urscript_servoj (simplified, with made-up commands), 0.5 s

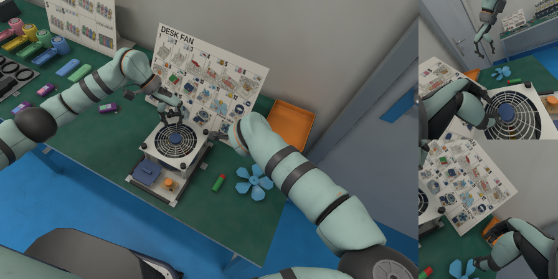R joints 97 87 -88 117 -133 69 -131, 533 -297 180, 0 0 -100, 100 -10 0, 40, tips 13 13 105, 18 65 106, 3 66 105. L joints 77 16 -33 62 -129 98 132, 548 -68 154, -32 -12 -94, -31 95 -1, 15, tips 13 -20 104, 13 -58 105, 6 -37 62. Torso joints 211. Base. Camera 155 -283 738, 53 13 -84, 30 -95 4
right: servoj([1.6974, 1.5218, -1.5393, 2.0444, -2.3248, 1.2088, -2.2891])
right: rq_move(128)
right: set_thumb([0.013, 0.013, 0.105])
right: set_index([0.018, 0.065, 0.106])
right: set_middle([0.003, 0.066, 0.105])
left: servoj([1.3467, 0.2707, -0.5741, 1.0751, -2.2478, 1.7173, 2.3045])
left: rq_move(208)
left: set_thumb([0.013, -0.020, 0.104])
left: set_index([0.013, -0.058, 0.105])
left: set_middle([0.006, -0.037, 0.062])
set_torso([0.211])
set_base([0.000, 0.000, 0.0000])

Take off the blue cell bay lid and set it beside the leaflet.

right: servoj([1.6981, 1.5212, -1.5392, 2.0456, -2.3265, 1.2101, -2.2876])
right: rq_move(127)
right: set_index([0.018, 0.066, 0.106])
left: servoj([1.3461, 0.2718, -0.5741, 1.0763, -2.2476, 1.7180, 2.3040])
left: set_thumb([0.013, -0.021, 0.104])
left: set_index([0.013, -0.057, 0.105])
left: set_middle([0.006, -0.037, 0.061])
set_base([-0.001, -0.023, 0.1108])
